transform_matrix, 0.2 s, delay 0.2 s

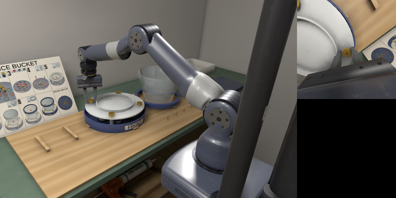R 693 96 98, -1 1 -100, 44 90 0, 31. Base. Camera -206 607 583, 64 -64 -42, -69 -72 4
matrix: -0.899 0.437 -0.012 0.693 0.437 0.899 0.006 0.096 0.014 0.000 -1.000 0.098; gripper: 0.031
base: 0.000 0.000 0.000

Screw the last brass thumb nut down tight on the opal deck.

matrix: -0.999 0.043 -0.009 0.693 0.043 0.999 0.004 0.095 0.009 0.004 -1.000 0.097; gripper: 0.000
